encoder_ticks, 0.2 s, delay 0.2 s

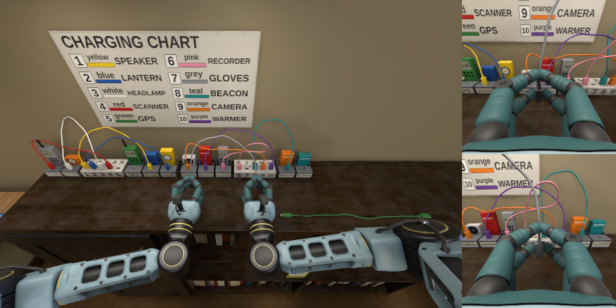R joints 55 34 -105 117 138 92 15, 496 -76 112, 100 0 -1, 0 -100 0, 0, tips 19 -3 131, 19 6 132, -19 14 131, -19 -13 131. L joints 31 46 -80 121 126 76 7, 497 128 114, 100 0 0, 0 -100 0, 0, tips 19 5 129, 19 -5 130, -19 -11 131, -19 11 131. Torso joints 866. Base. Head 0 43. Camera 136 1 572, 73 0 -68, 0 -100 0
2677,2435,850,3375,3617,3096,2220,0,19,-3,131,19,6,132,-19,14,131,-19,-13,131,2396,2566,1138,3428,3476,2911,2133,0,19,5,129,19,-5,130,-19,-11,131,-19,11,131,866,0,0,2048,2049,2537

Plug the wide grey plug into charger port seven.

2677,2418,858,3336,3620,3078,2231,0,19,25,111,19,-35,97,-19,-27,101,-19,28,101,2395,2568,1137,3425,3475,2908,2137,0,19,-20,113,19,31,101,-19,29,101,-19,-28,102,866,0,0,2048,2050,2537
